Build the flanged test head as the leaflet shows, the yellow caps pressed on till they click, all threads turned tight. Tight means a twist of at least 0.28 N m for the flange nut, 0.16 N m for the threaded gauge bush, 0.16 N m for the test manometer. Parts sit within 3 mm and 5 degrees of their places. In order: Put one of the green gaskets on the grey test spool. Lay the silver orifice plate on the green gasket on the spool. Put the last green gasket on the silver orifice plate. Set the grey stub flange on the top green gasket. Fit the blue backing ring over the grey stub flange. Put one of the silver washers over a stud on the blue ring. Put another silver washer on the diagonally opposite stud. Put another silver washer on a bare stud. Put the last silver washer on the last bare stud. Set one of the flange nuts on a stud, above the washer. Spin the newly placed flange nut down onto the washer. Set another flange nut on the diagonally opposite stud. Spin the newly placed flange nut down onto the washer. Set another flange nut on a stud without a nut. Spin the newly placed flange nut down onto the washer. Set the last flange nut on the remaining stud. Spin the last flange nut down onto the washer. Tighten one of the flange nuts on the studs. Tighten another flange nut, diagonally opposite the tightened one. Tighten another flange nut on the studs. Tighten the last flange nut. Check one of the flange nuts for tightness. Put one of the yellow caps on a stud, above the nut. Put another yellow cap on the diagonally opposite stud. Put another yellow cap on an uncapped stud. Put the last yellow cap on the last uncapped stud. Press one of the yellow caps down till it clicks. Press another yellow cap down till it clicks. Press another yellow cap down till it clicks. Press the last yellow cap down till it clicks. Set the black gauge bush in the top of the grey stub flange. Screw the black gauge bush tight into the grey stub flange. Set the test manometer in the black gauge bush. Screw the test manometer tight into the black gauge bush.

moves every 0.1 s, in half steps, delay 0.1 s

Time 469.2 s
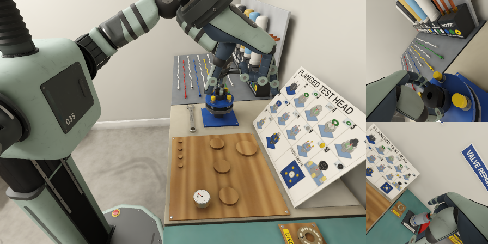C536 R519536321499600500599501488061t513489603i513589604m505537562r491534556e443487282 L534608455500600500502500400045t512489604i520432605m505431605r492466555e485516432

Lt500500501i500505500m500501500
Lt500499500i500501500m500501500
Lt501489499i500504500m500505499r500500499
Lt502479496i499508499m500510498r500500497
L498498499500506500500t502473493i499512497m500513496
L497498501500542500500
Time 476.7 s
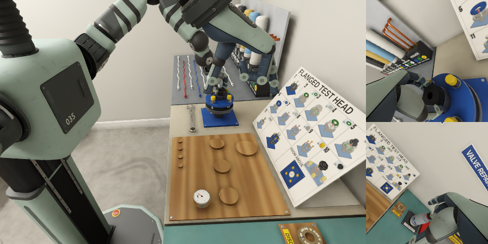C536 R519536321499600500599501488061t513489603i513589604m505537562r491534556e443487282 L534609456500600500417500444038t514486605i520436605m504435605r492466550e467508455

L496500499500608500500t500475493i498513497m501513496r500499498
L496498499500608500500t501474493i498514497
L496498499501608498500
L496498499501608498500r500499499
L496498499500610500500t501478495i499512498m500512497
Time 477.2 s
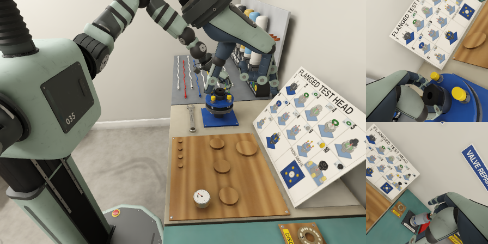C536 R519536321499600500599501488061t513489603i513589604m505537562r491534556e443487282 L534609456500600500407500537038t513486604i520436605m505434605r492465548e459514467

L496498499500608500500t501476494i499513498m500513497
L496498499500606500500t501475493i498514497m500514496r499499499
L496498499500608500500
L496498499500600500500
L496498499500562500500
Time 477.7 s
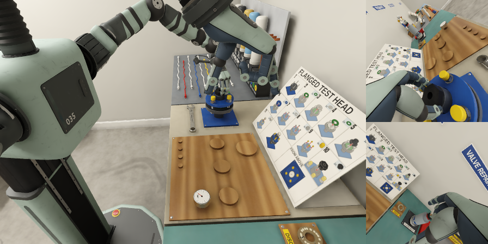C536 R519536321499600500599501488061t513489603i513589604m505537562r491534556e443487282 L534609456500600500480500598038t513486604i520436605m505434605r491464547e473529462

L496498499500522500500
hold
Lt501478495i499512498m501512497
Lt500486498i499508499m501507499
Lt500495500i500503500m500503500
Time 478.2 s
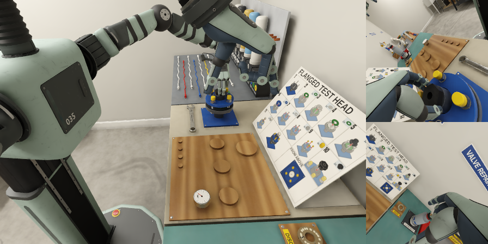C536 R519536321499600500599501488061t513489603i513589604m505537562r491534556e443487282 L534609456500600500498500600038t513486604i520436605m505434605r491464547e474532461

Lt501500500i499500500m499500500
Lt500500499i500499500
Lt500500499m500499500
Lt500501500i500499500
L496498499t500503500i500497499m501497499
Lt500507500i499493499m501494499r500501502
